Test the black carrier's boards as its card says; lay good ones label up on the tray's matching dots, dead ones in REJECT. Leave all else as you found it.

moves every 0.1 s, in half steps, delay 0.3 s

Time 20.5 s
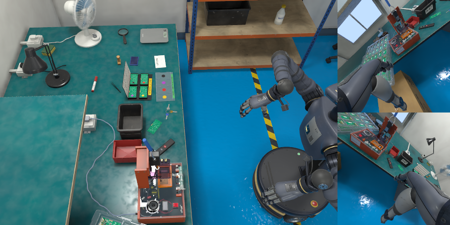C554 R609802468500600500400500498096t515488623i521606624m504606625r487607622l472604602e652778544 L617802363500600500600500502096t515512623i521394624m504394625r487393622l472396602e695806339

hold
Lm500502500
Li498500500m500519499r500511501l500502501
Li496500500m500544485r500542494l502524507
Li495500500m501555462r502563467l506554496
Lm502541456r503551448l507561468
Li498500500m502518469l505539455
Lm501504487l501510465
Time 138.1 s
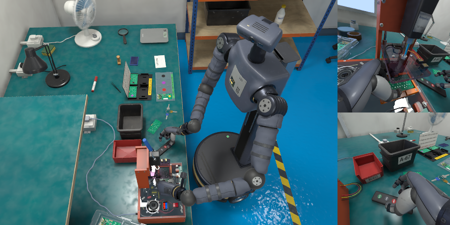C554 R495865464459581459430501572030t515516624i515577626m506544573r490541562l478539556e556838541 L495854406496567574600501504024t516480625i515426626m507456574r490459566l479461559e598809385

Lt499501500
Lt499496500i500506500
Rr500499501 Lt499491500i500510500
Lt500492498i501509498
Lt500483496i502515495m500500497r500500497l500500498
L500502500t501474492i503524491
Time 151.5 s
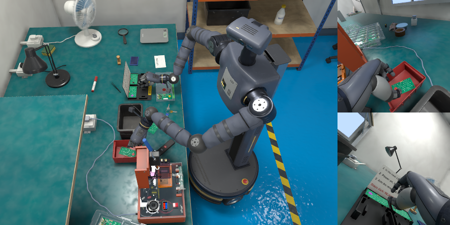C554 R454863573423564500436423500003t515533624i516560625m506543574r490540566l479539559e541796620 L449852458460591512529500596024t515480624i515426626m506456574r490460566l479461559e537799425

R475500491 B485500500
R477500492 B487500500
R483500493 B489500500
R485498495 B492500500
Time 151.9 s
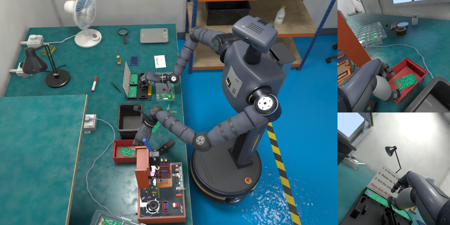C554 R454863573423564500436423500003t515533624i516560625m506543574r490540566l479539559e545798620 L456852461460591512529500596024t515480624i515426626m506456574r490460566l479461559e543799427

R489500496 B494500500
R493502497 B496500500
hold
hold
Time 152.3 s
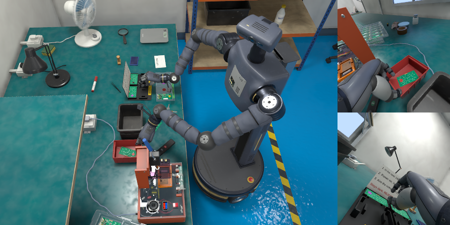C554 R455863574423564500436423500003t515533624i516560625m506543574r490540566l479539559e548800620 L459852462460591512529500596024t515480624i515426626m506456574r490460566l479461559e547799428

hold
L506498499504504503500t500502500i500499500
L515496499507508505500
L525494497513516509500i500499500
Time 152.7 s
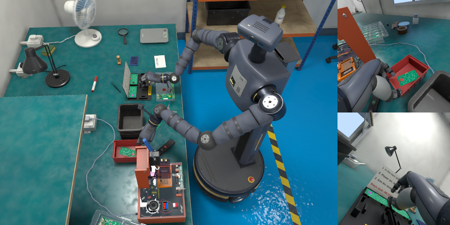C554 R455863573423564500436423500003t515533624i516560625m506543574r490540566l479539559e548800620 L460852462460591512529500596024t515480624i515426626m506456574r490460566l479461559e547799428

L535490497518522512500
L542488496522524512500
L544488496524526515500
L544488496524528515500
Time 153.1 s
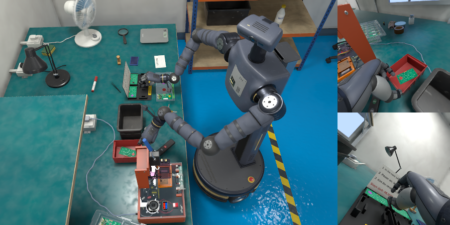C554 R455863574423564500436423500003t515533624i516560625m506543574r490540566l479539559e548800620 L464850462456587525539494592026t515482624i515425626m506456574r490460566l479461559e553802417

L544488496524528515500e561502428
L543488498524526515500e560498434
L543490498524526515500
L543490498524528515500
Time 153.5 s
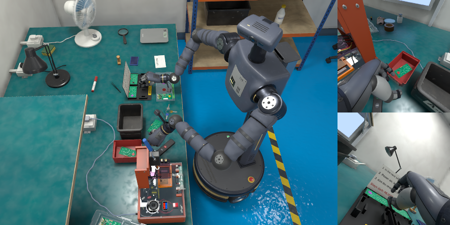C554 R455863573423564500436423500003t515533624i516560625m506543574r490540566l479539559e548800620 L473847462455576547557484580026t515482624i515425626m506456574r490460566l479461559e565804402

L542488496524528515500
L542488496524528515500
L541490498524526515500
L539490499524526515500
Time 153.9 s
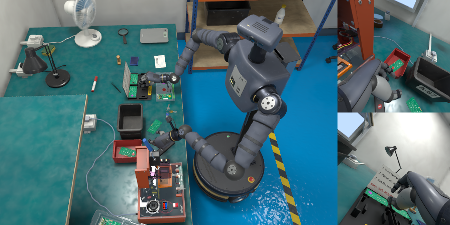C554 R455863573423564500436423500003t515533624i516560625m506543574r490540566l479539559e548800620 L483844463459561568574479564027t515482624i515425626m506456574r490460566l479461559e578804390

L539490499524528515500
L539490497523528517500
L539490497524528515500
L541490500524528515500
